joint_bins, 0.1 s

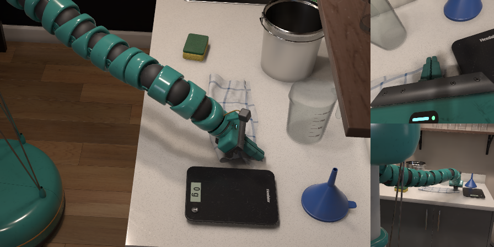R joints 75 25 4 4 33 -17 137, 348 -1001 927, 48 -60 -64, -78 -63 1, 2. Torso joints 664. Camera -555 -1633 2078, 51 51 -70, 73 -68 4

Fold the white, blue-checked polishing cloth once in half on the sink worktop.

128 128 128 128 128 128 128 4 128
